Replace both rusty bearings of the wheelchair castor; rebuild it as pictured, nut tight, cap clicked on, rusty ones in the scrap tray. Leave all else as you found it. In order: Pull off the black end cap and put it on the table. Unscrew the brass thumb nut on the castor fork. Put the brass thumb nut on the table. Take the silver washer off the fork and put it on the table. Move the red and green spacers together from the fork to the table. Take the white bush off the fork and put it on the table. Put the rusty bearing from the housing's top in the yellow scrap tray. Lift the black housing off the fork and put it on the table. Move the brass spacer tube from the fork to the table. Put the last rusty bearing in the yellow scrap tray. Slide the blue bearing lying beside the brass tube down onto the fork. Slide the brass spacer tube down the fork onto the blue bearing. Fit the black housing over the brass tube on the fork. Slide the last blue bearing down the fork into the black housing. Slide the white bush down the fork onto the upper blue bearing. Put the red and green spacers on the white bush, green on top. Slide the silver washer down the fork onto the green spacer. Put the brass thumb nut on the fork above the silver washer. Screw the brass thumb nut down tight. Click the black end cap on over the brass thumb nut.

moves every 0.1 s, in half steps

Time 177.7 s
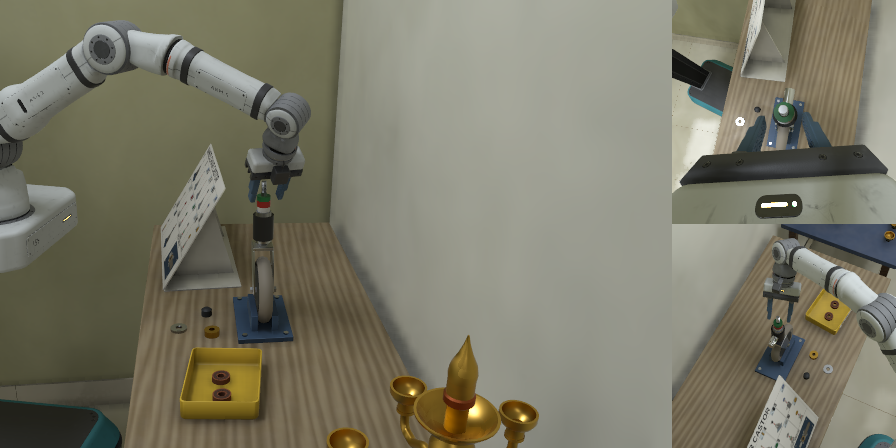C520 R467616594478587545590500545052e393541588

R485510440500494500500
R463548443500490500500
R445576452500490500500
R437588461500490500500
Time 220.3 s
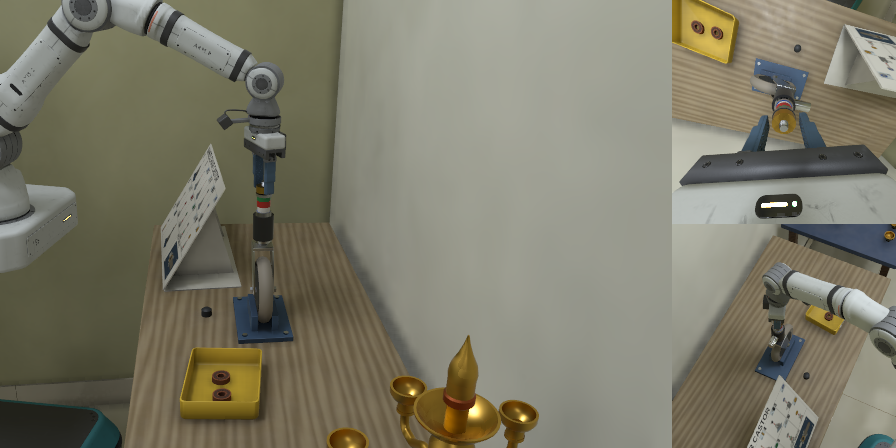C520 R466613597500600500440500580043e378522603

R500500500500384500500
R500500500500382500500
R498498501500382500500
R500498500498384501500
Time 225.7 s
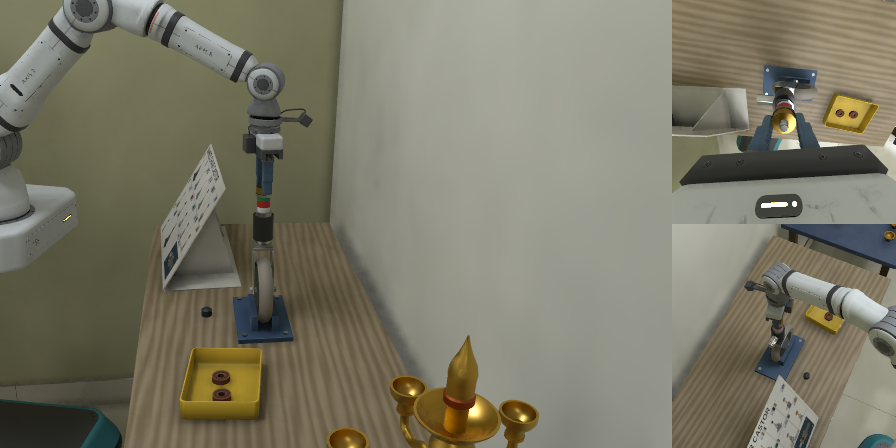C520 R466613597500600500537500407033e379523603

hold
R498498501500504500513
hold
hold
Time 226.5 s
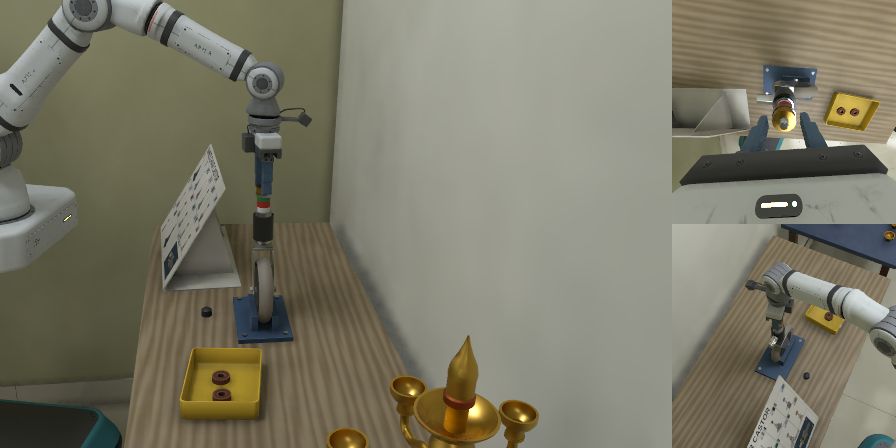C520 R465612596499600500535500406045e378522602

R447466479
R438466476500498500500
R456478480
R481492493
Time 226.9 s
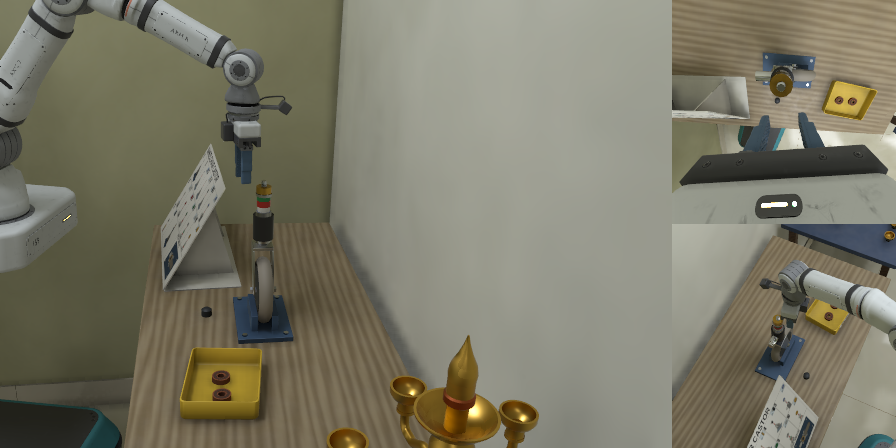C520 R455606592500600500536500407040e368515601

hold
hold
hold
hold
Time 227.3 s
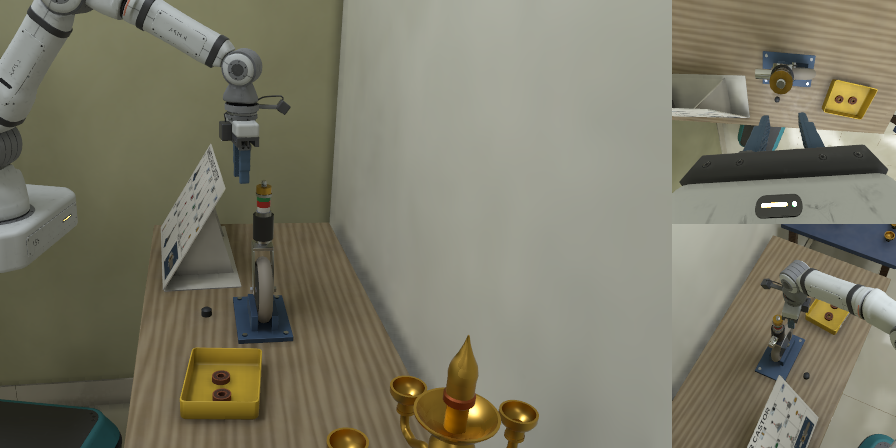C520 R454606592500600500536500407040e368515601

hold
R495500497500484500500
R488502495500470500500
R485504492500462500500
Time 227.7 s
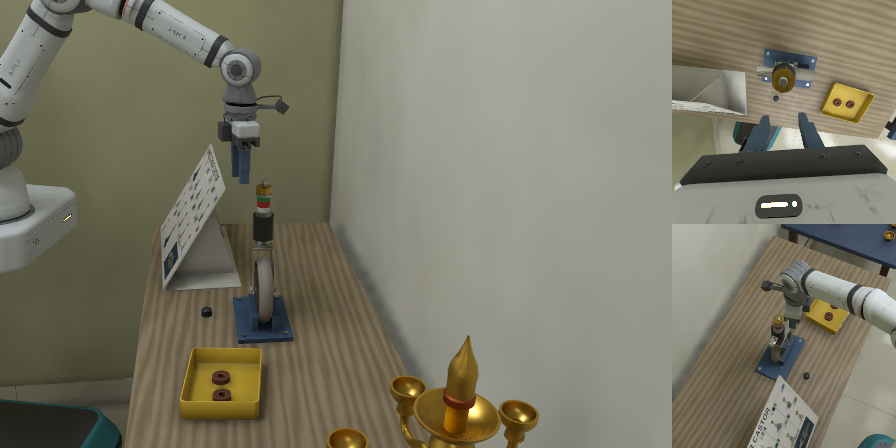C520 R454607592499600500545500411040e367514601

R485506492499462498500
R483510493500460500500
R481512492500460500500
R482516491500460500500
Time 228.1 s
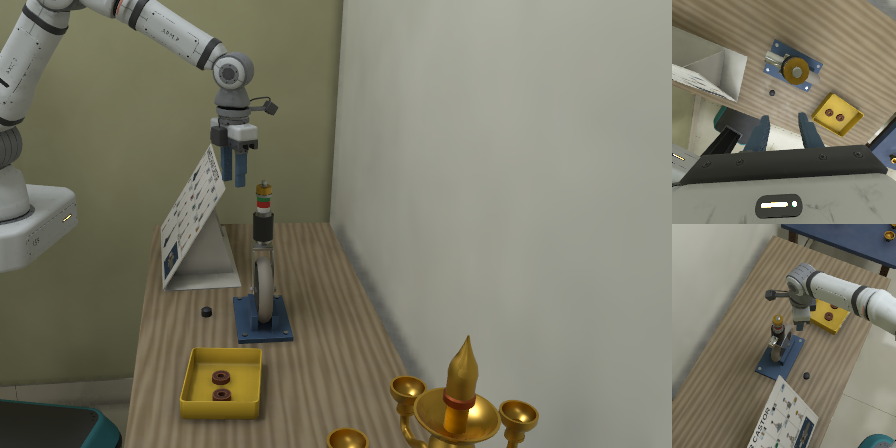C520 R451608590500600500566500424040e365513601

R482518491500462500500
R483518493500462500500
R483518493500462500500
R484518495498460501500
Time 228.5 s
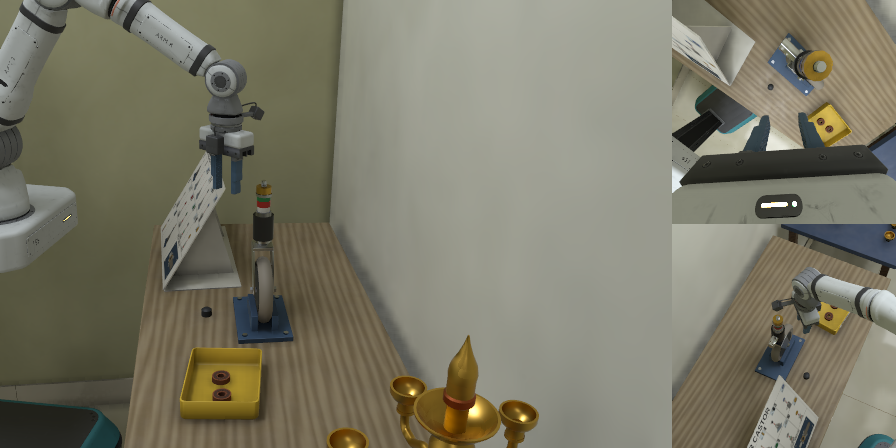C520 R447612588500600500585500448040e364512600

R484518495498460501500
R484518497500460500500
R486518494500462500500
R486520496500462500500
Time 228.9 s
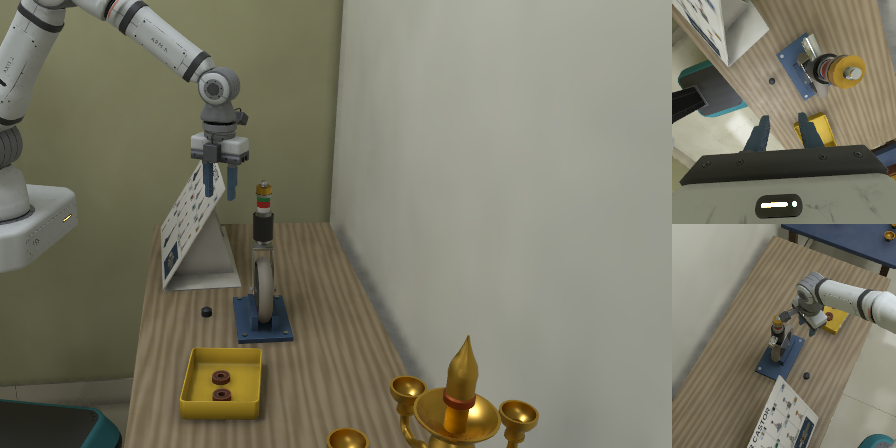C520 R444616588500600500596500471040e363512600

R487522498500462500500
R487522500500462500500
R487520500500460500500
R489520499500460500500
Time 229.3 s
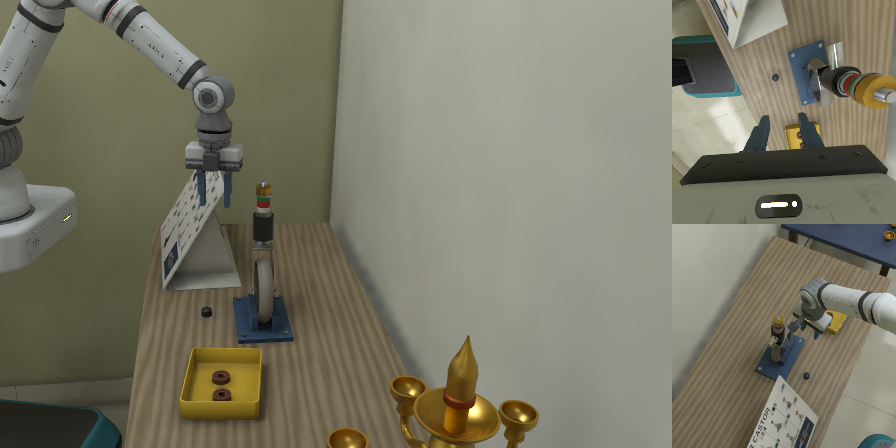C520 R441620587500600500600500498040e363512599

R490522501500462500500
R490522501500462500500
R490520503500460500500
R490520503500460500500
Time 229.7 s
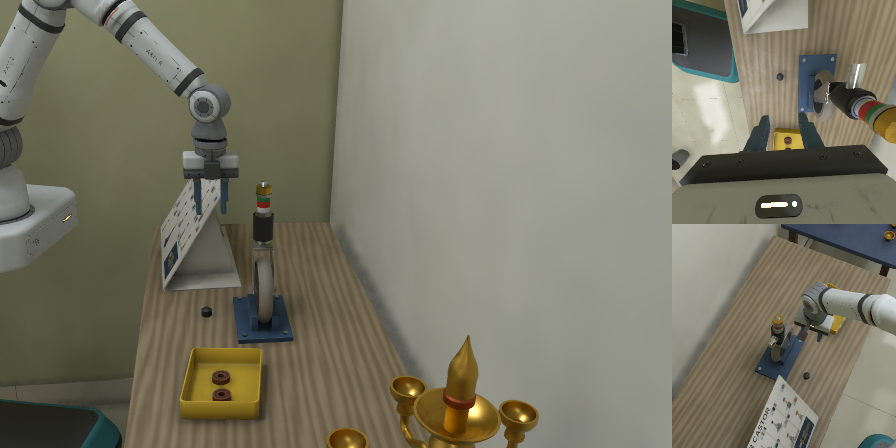C520 R439625587500600500596500529040e364512599

R492520502500462500500
R493522504498462501500
R494522506498462501500
R494524506500460500500
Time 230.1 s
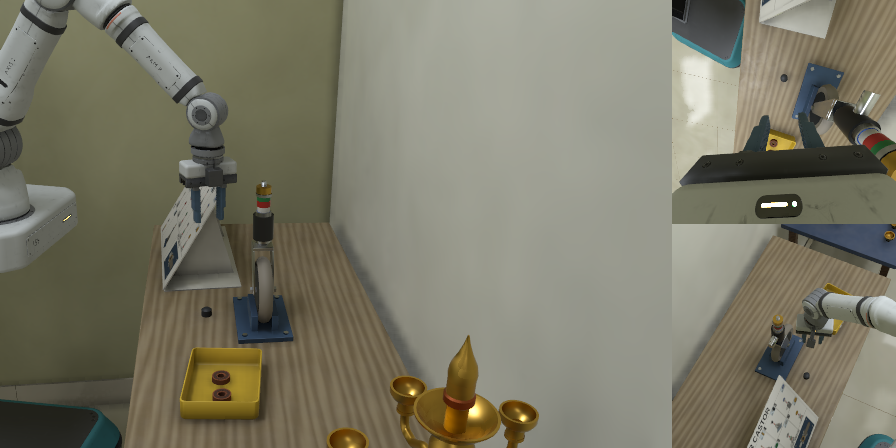C520 R437629588500600500584501554040e365513599

R494524506500460500500
R494524506500462500500
R494522508500462500500
R496522508499462498500
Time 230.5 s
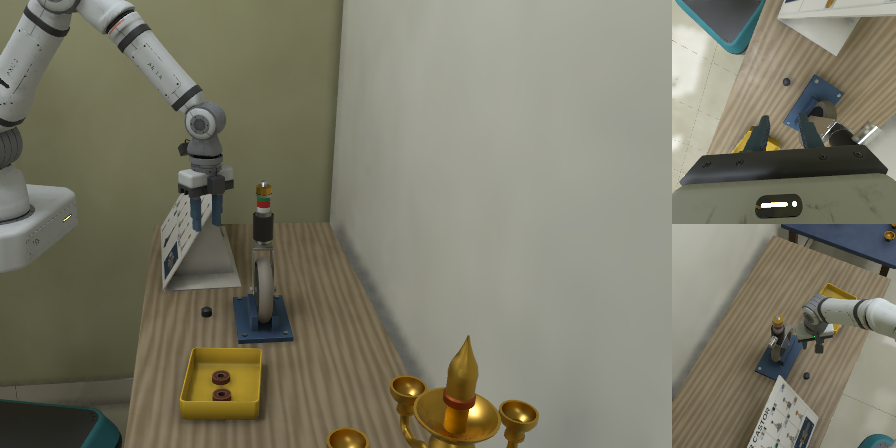C520 R436634590500600500566500575040e367514600

R496524508500462500500
R497526509500462500500
R497526509500460500500
R496526508500460500500
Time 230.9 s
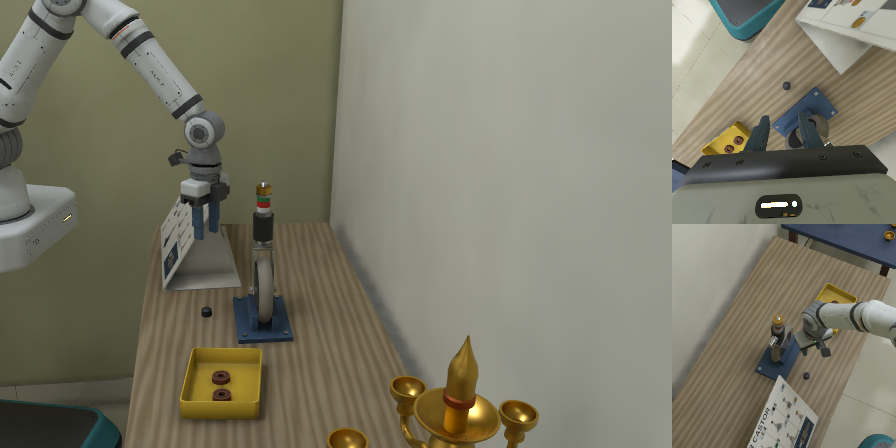C520 R436640591500600500543500590040e369516600

R498526507500460500500
R498528507500462500500
R499534504500464500500
R497548505500470500500
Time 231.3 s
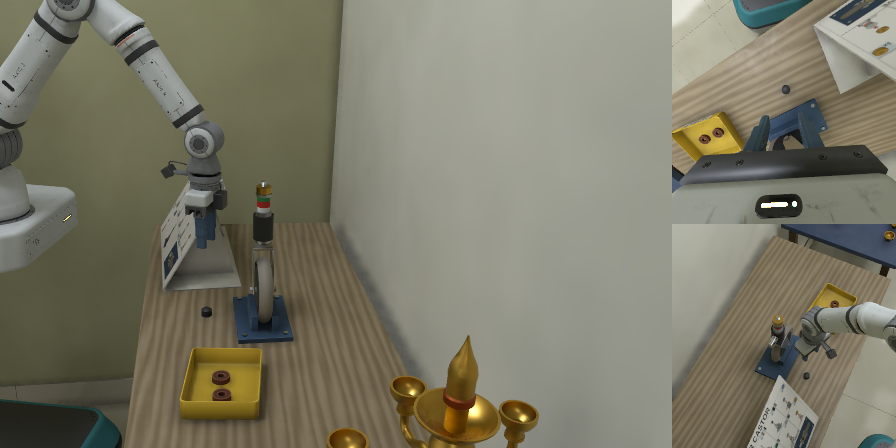C520 R435646593500600500517500599040e372518600

R498568507500478500500
R496592508500488500500
R498606507
R499610504
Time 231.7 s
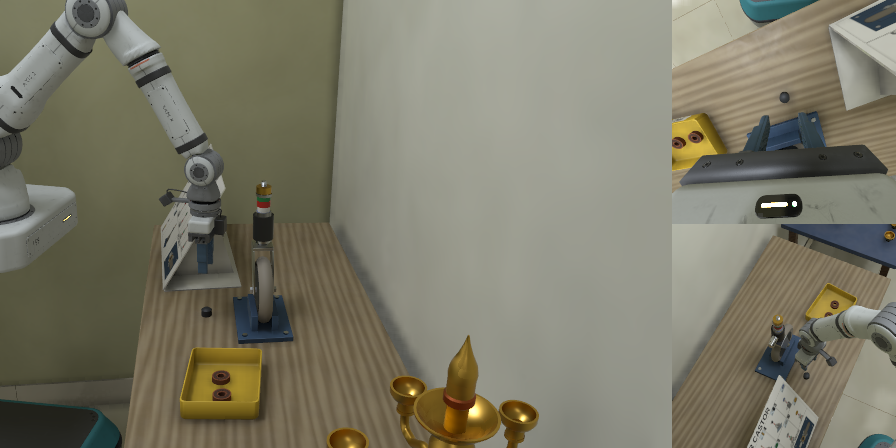C520 R435660594500600500506500600040e383527599

R501604502
R500580500
R500552500
R500524500
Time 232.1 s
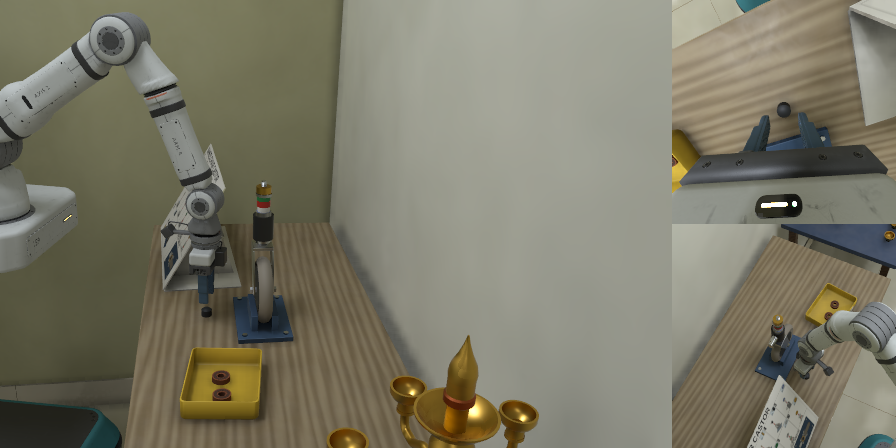C520 R435679594500600500506500600040e393538598

R498510501
hold
hold
hold
R500516500
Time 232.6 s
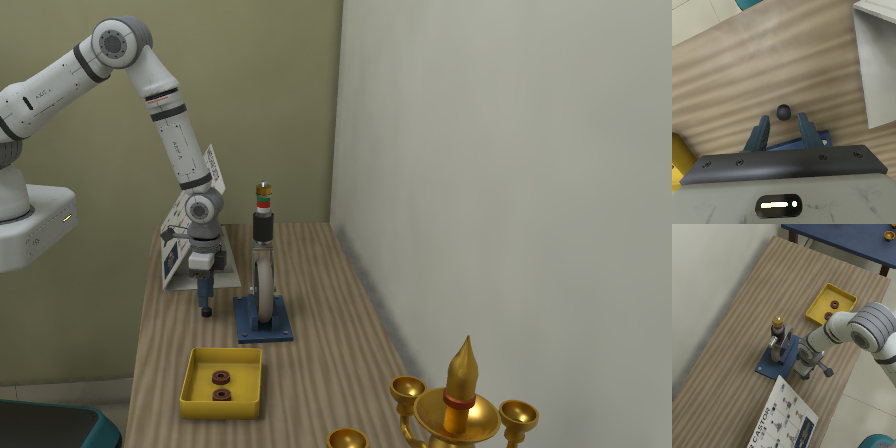C520 R434681594500600500506500600040e393539598

R500534500
R500542500
R499534498500500500460
R499520498
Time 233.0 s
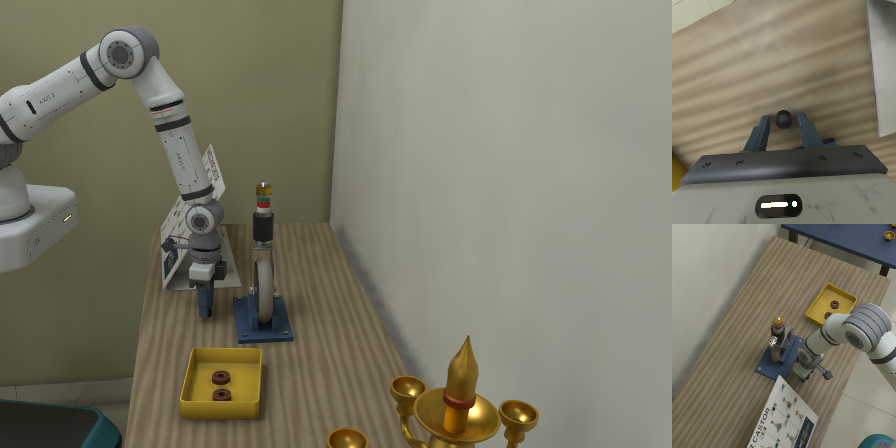C520 R434688594500600500506500600040e397544598

hold
R500502500
hold
hold
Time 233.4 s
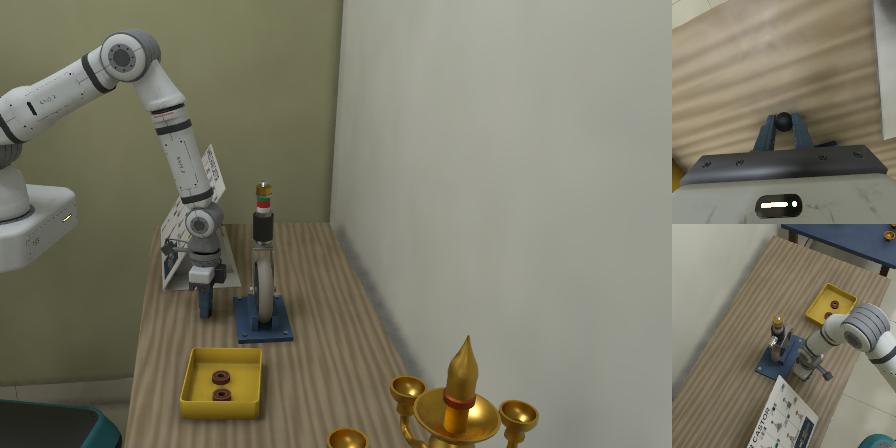C520 R434690594500600500506500600023e398545598

hold
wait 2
R500478500
R498454501
R500422500
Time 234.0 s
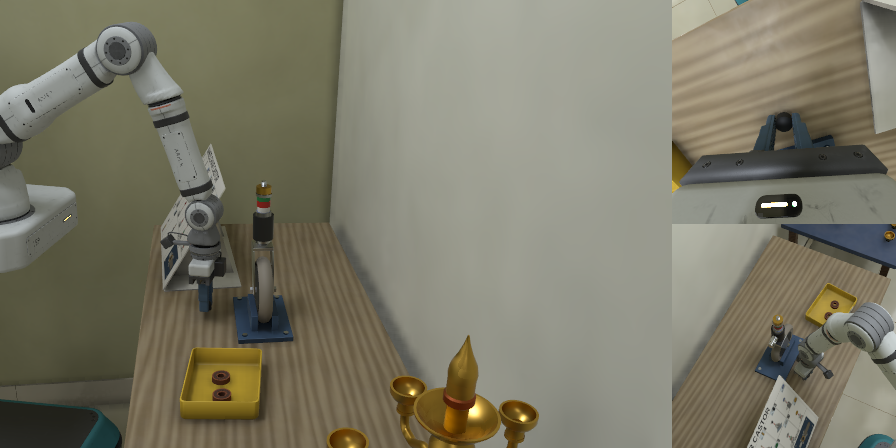C520 R434684594500600500506500600022e395542598

R500402500
R503388501
R504386501
R513386502
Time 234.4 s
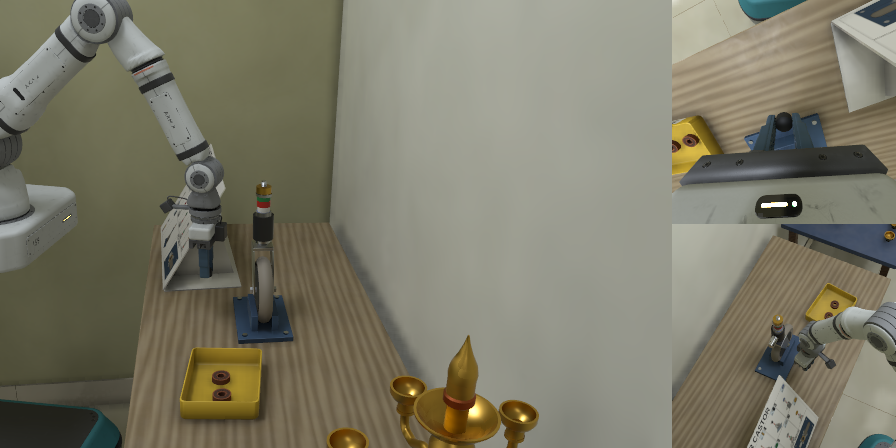C520 R435661594500600500506500600022e383527600

R520386502
R526388502
R532390502
R540392502
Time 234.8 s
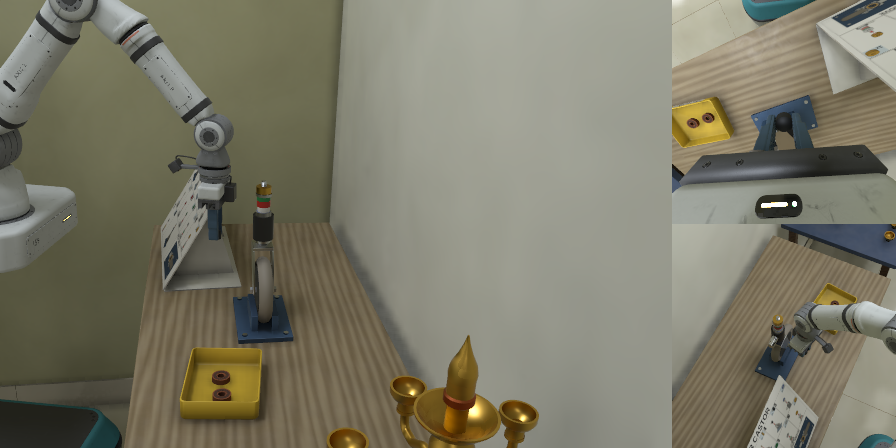C520 R441638595500600500506500600022e373518601

R545394503
R547396504
R550398505
R554398504
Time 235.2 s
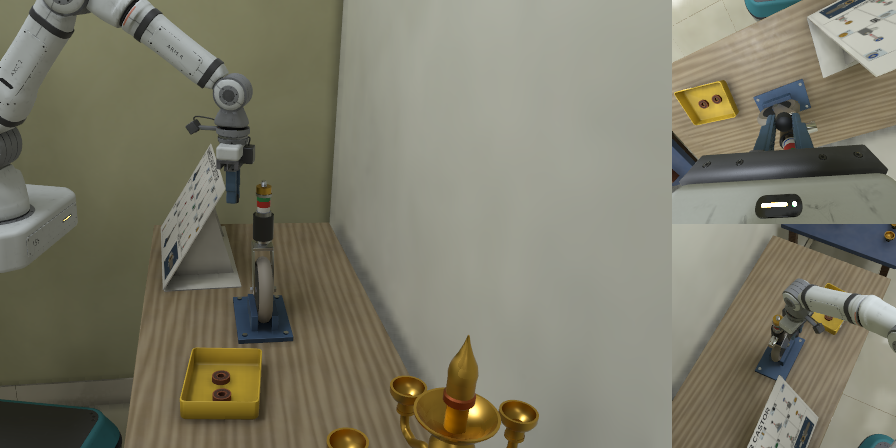C520 R451617596500600500506500600022e368515602

R554400504
R556410503
R554426504
R547460502
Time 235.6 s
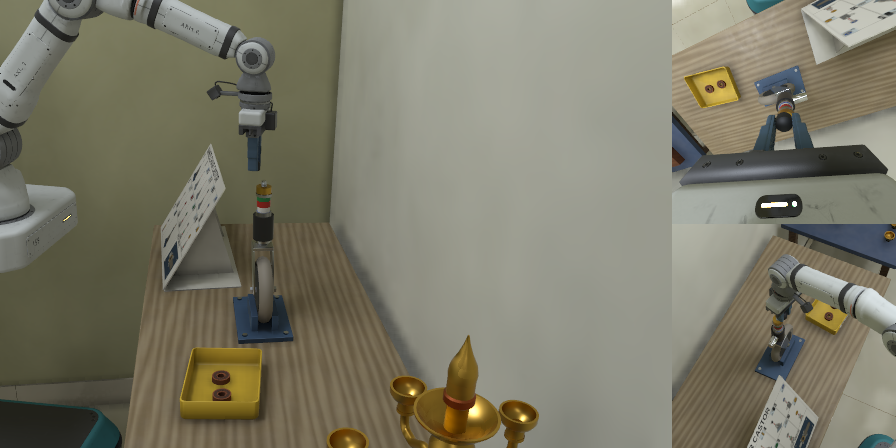C520 R461601596500600500506500600022e371517603

R536496501
R521524502
R511534501
R503526501
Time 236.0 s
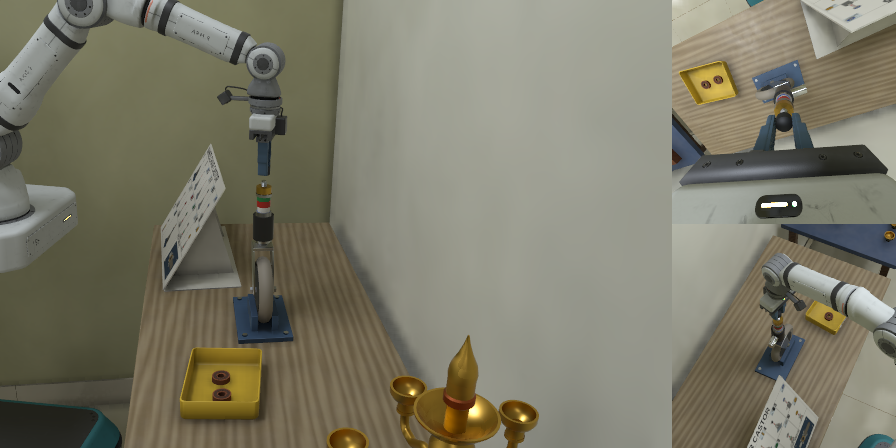C520 R466603597500600500506500600022e376521603

hold
hold
hold
R497506499
R497514499
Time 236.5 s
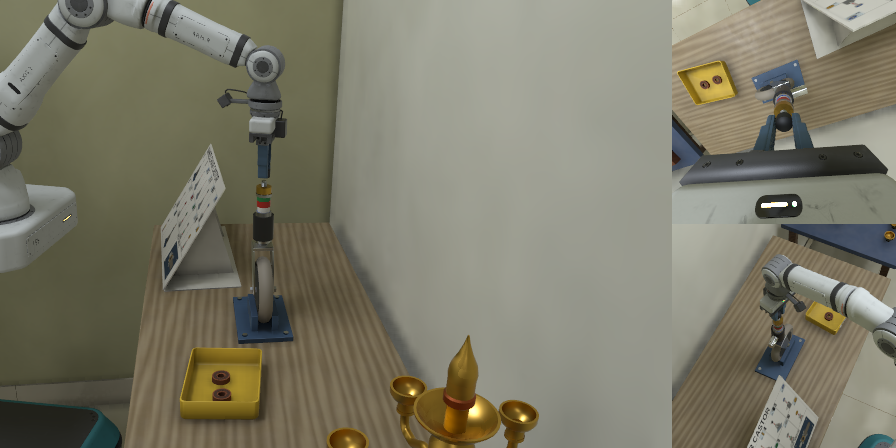C520 R466605597500600500506500600022e376521603

R498518501
R500518500
R500518500
R500520500
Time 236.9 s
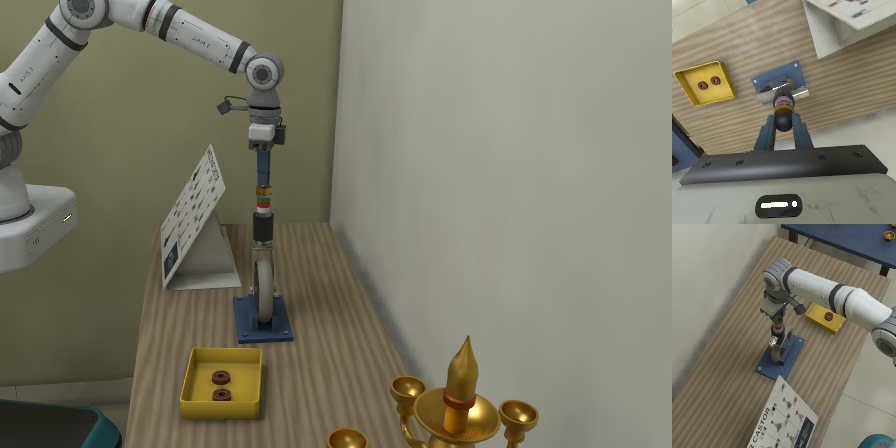C520 R466609597500600500506500600022e377522603

R500522500
R500528500
R500530500
hold
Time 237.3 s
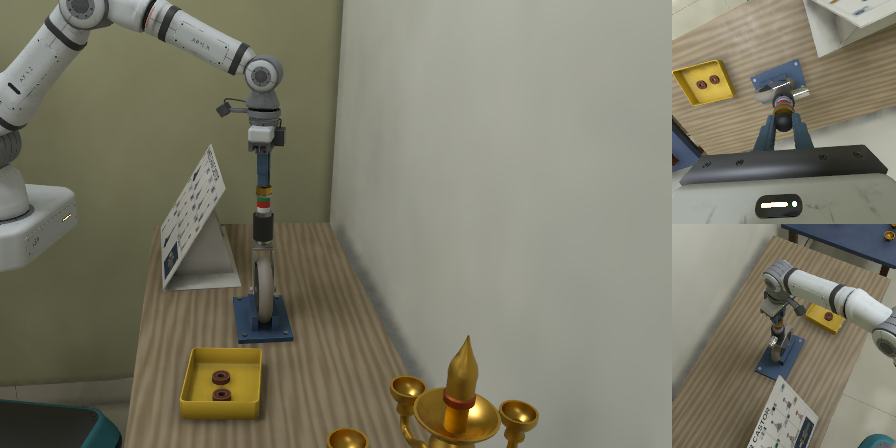C520 R466609597501600500506500600023e377522603

hold
hold
R498518501
R498508501
R498502501
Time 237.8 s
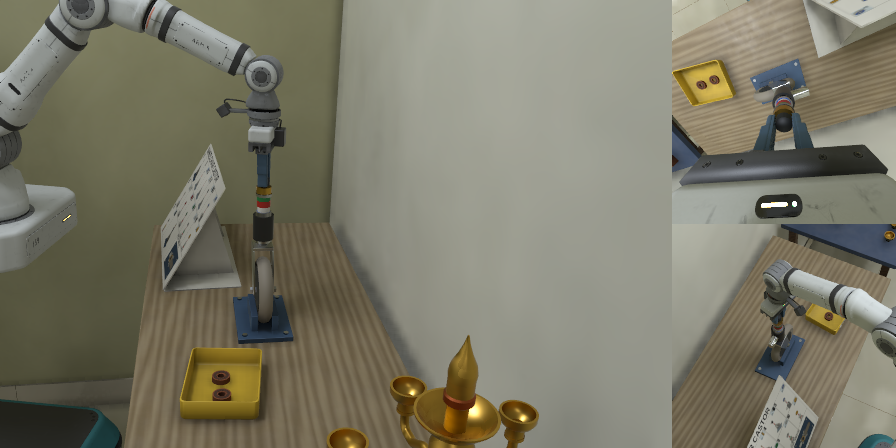C520 R466610597501600500506500600022e377522603

R498494501
hold
hold
R498496501
R498498501500500500521
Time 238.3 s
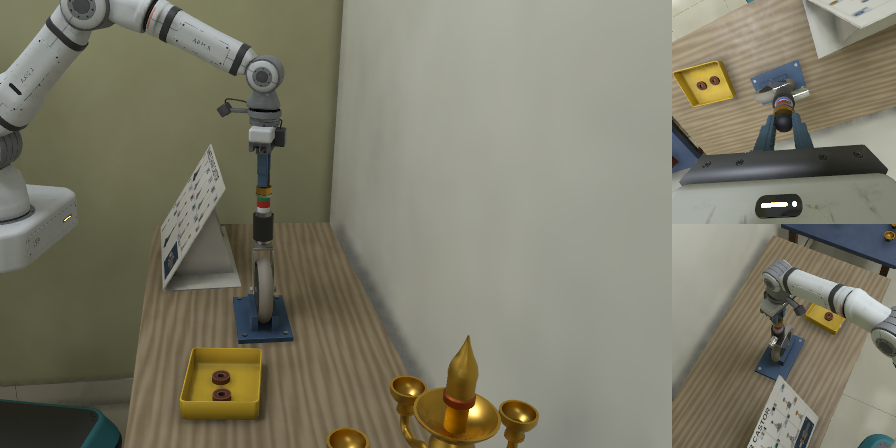C520 R466610597500600500506500600022e377522603

hold
hold
hold
hold
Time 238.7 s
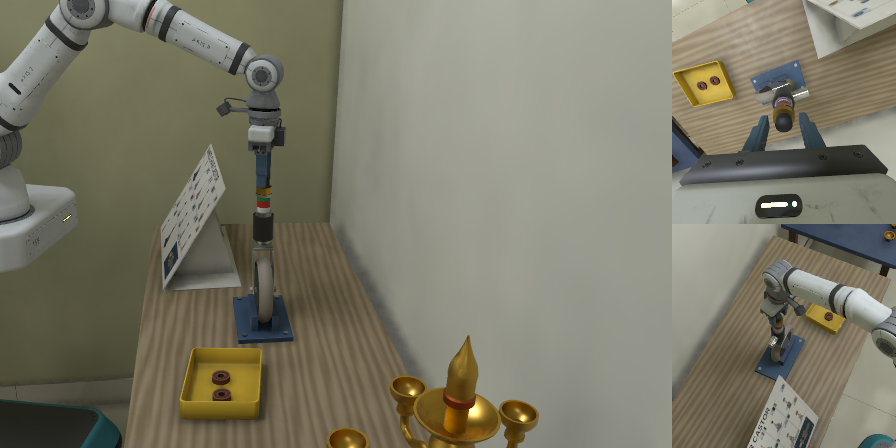C520 R466609597500600500506500600043e377521603

hold
R500498500
R500484500
R500466500500500500540
R500440500500500500540
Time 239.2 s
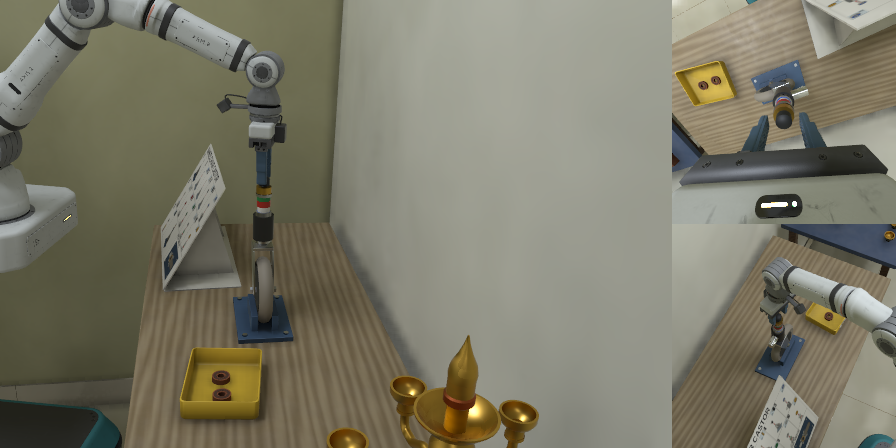C520 R466606597500600500506500600045e376521603

R500422500500500500540
R497416499500500500536
R497420499
R498438501
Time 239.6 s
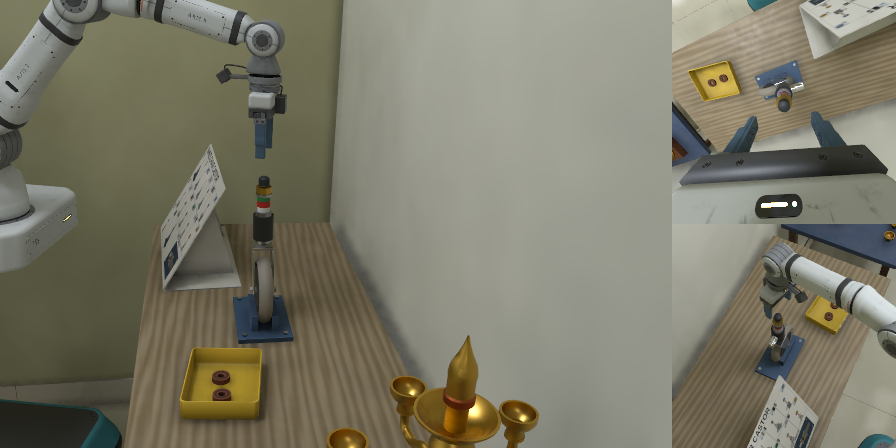C520 R466590597500600500506500600081e373519603

R500462500
R500482500
R500490500
R500496500
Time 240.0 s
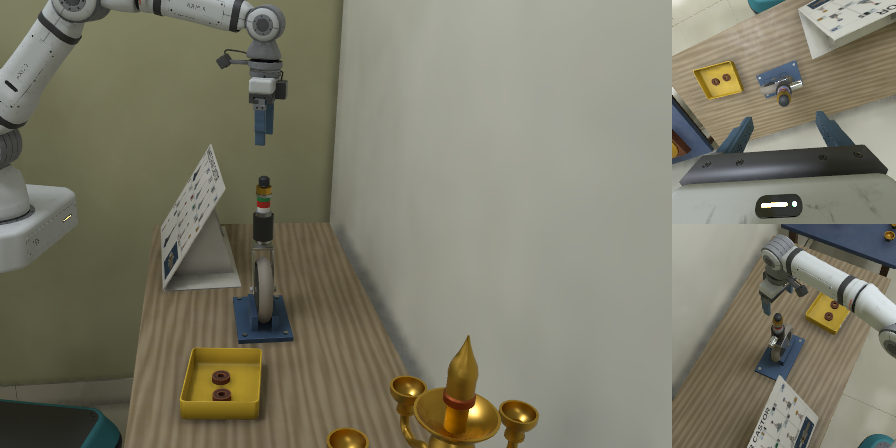C520 R466585597500600500507500600090e373518603

hold
hold
hold
hold
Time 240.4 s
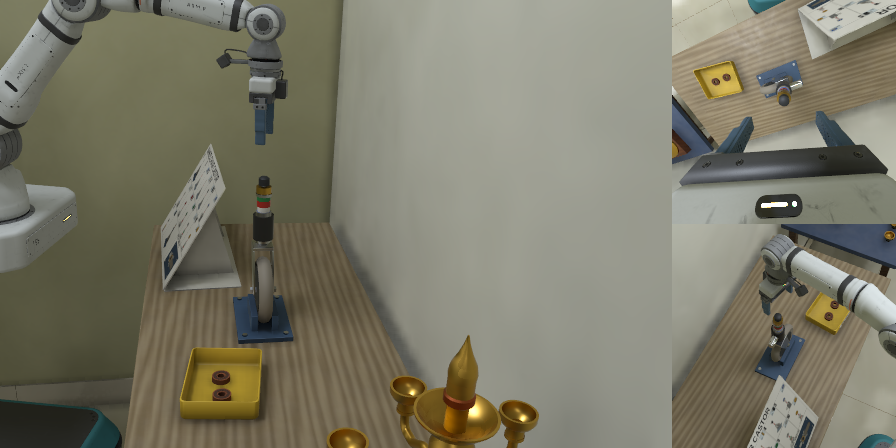C520 R466584597500600500506500600090e373518603

hold
hold
hold
hold
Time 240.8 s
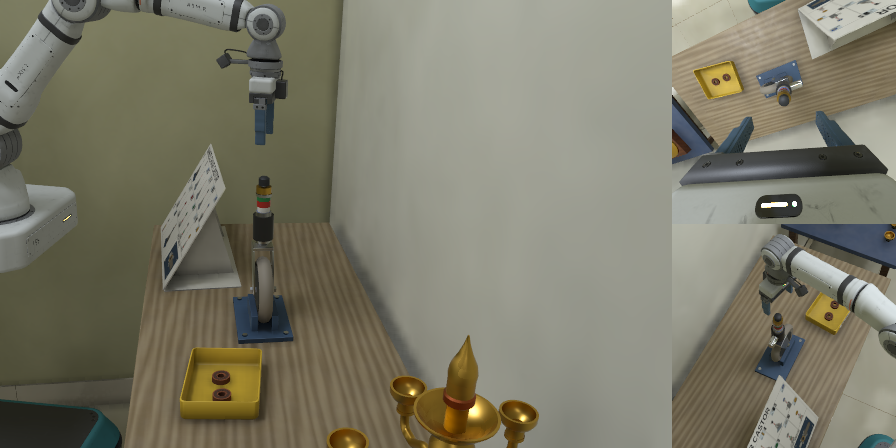C520 R466584597500600500506500600090e373518603

done
